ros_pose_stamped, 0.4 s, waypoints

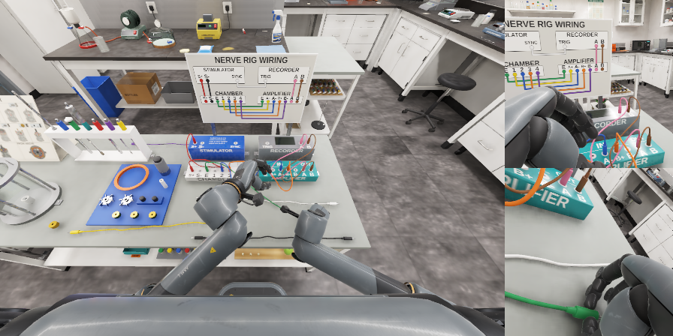R 383 -223 -2, 0 0 -100, 71 -71 0, 0, tips 17 34 107, 25 56 108, 6 44 65, -13 42 57. L 440 -46 211, 26 -62 -74, -96 -7 -28, 27, tips 16 -25 123, 25 -68 124, 6 -68 124, -13 -40 67. Base. Head 0 52. Camera 125 0 664, 62 0 -79, 0 -100 0
right_pose: {position: {x: 0.3833, y: -0.2226, z: -0.0019}, orientation: {x: 0.924, y: 0.382, z: 0.001, w: 0.000}}
right_gripper: {position: 0.0000}
right_thumb: {thumb_x: 0.0171, thumb_y: 0.0344, thumb_z: 0.1065}
right_index: {index_x: 0.0248, index_y: 0.0564, index_z: 0.1080}
right_middle: {middle_x: 0.0056, middle_y: 0.0443, middle_z: 0.0648}
right_ring: {ring_x: -0.0134, ring_y: 0.0417, ring_z: 0.0570}
left_pose: {position: {x: 0.4404, y: -0.0456, z: 0.2110}, orientation: {x: 0.649, y: -0.670, z: 0.336, w: 0.133}}
left_gripper: {position: 0.0268}
left_thumb: {thumb_x: 0.0165, thumb_y: -0.0250, thumb_z: 0.1232}
left_index: {index_x: 0.0255, index_y: -0.0684, index_z: 0.1244}
left_middle: {middle_x: 0.0056, middle_y: -0.0683, middle_z: 0.1241}
left_ring: {ring_x: -0.0131, ring_y: -0.0401, ring_z: 0.0668}
base: {forward: 0.0000, left: 0.0000, turn_left: 0.000}
head: {pan: 0.000, tilt: 0.907}

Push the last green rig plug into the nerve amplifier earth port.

right_pose: {position: {x: 0.3911, y: -0.2190, z: 0.0339}, orientation: {x: 0.922, y: 0.387, z: 0.001, w: -0.014}}
right_gripper: {position: 0.0001}
right_thumb: {thumb_x: 0.0189, thumb_y: 0.0437, thumb_z: 0.1028}
right_index: {index_x: 0.0238, index_y: 0.0472, index_z: 0.1032}
right_middle: {middle_x: 0.0056, middle_y: 0.0450, middle_z: 0.0640}
right_ring: {ring_x: -0.0134, ring_y: 0.0427, ring_z: 0.0570}
left_pose: {position: {x: 0.4407, y: -0.0456, z: 0.2109}, orientation: {x: 0.649, y: -0.670, z: 0.335, w: 0.133}}
left_gripper: {position: 0.0269}
left_thumb: {thumb_x: 0.0162, thumb_y: -0.0251, thumb_z: 0.1236}
left_index: {index_x: 0.0254, index_y: -0.0688, index_z: 0.1246}
left_middle: {middle_x: 0.0056, middle_y: -0.0686, middle_z: 0.1248}
left_ring: {ring_x: -0.0131, ring_y: -0.0401, ring_z: 0.0673}
base: {forward: -0.0002, left: 0.0000, turn_left: 0.000}
